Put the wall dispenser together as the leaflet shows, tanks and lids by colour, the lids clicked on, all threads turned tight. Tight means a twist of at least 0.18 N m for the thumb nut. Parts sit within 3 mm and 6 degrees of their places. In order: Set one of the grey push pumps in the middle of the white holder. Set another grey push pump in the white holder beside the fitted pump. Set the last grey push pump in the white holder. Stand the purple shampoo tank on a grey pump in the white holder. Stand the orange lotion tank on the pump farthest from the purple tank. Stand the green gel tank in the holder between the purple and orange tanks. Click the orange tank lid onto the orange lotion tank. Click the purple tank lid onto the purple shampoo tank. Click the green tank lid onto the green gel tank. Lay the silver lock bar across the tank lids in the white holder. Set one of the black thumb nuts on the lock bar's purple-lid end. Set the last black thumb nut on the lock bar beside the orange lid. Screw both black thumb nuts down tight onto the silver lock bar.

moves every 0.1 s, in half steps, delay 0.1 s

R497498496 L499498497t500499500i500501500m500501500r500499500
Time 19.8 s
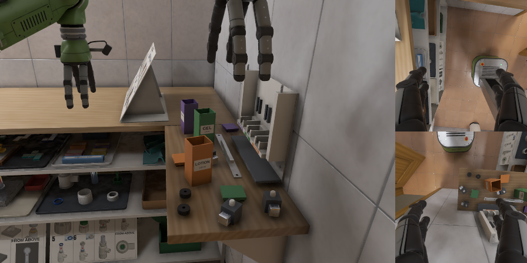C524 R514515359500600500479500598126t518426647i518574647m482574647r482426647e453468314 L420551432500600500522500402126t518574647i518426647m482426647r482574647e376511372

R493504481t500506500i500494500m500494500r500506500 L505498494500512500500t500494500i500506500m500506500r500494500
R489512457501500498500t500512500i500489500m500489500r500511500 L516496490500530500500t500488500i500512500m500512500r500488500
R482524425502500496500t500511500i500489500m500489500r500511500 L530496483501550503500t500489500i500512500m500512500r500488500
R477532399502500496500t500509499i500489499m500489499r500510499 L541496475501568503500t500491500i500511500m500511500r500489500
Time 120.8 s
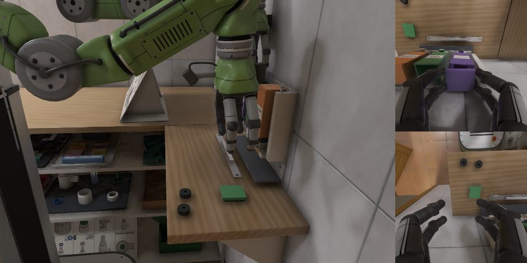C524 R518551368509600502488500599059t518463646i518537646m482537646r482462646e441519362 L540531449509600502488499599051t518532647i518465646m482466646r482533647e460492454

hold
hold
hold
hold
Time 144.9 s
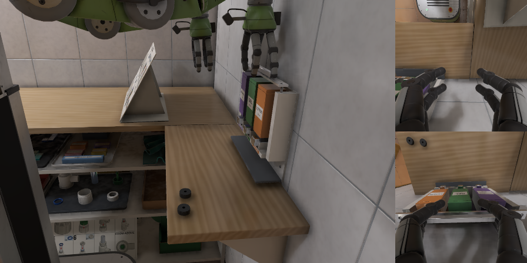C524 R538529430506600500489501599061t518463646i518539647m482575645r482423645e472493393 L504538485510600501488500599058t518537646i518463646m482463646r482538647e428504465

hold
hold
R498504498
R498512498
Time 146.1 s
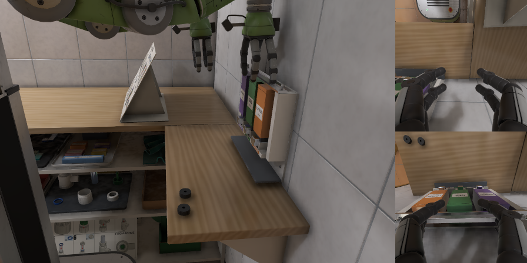C524 R538533430506600501489500599061t518463646i518539647m482577645r482421644e471495392 L504538485510600501488500599058t518537646i518463646m482463646r482538647e428504465

R498498498m500513493r500488493
Rm500506497r500498498
Rm500501500r500502501
Rt500501500
Rt500502499r500502502
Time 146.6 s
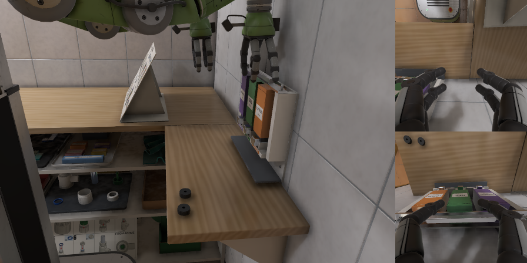C524 R538533430506600500489500599062t518462646i518539647m482591638r482410638e471495392 L504538485510600501488500599058t518537646i518463646m482463646r482538647e428504465

Rt500502499
Rt500502499m500499501
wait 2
R495486495
R489476490
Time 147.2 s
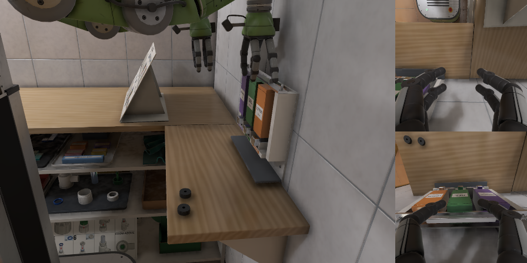C524 R538533430506600500489500599059t518465645i518539647m482589639r482411639e471495392 L504538485510600501488500599058t518537646i518463646m482463646r482538647e428504465

R469488476500502500500
R447510459500506502500
R429538444500512502500
R422558435500514502500
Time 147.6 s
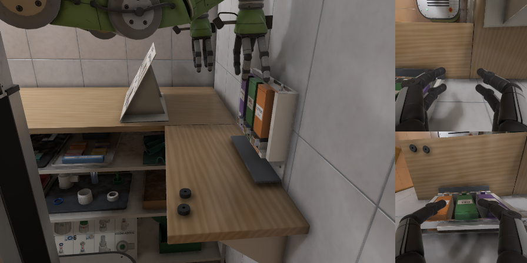C524 R530532424506600500492500600059t518465645i518539647m482589640r482411639e466497389 L504538485510600501488501599058t518537646i518463646m482463646r482538647e428504465

R422572433500518502500
R428578434500520502500
R434586435499522504500
R438588437499522504500
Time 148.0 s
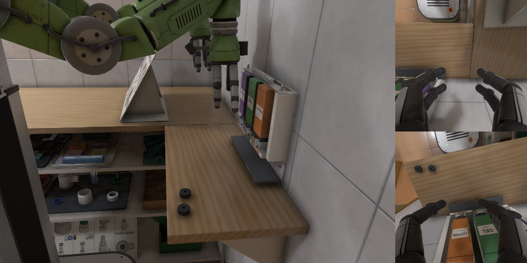C524 R514548411506600500505499600059t518465645i518539647m482589640r482411639e449511378 L503538485510600501488501599058t518537646i518463646m482463646r482538647e428504465

R440588438500524502500
R438588437500524502500
R440588438500524502500
R442586438498524502500
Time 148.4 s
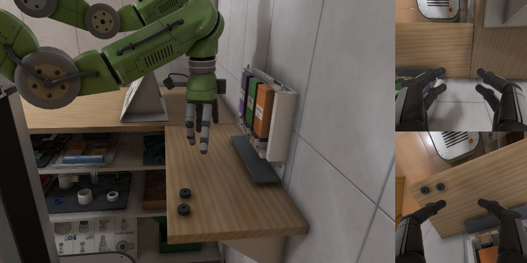C524 R502566397504600500522499598059t518465645i518539647m482589640r482411639e434524368 L504538485510600501488501599058t518537646i518463646m482463646r482538647e429504465

R447582443498522502500
R452574451500520500500
R466558465500514500500
R481542479500508500500
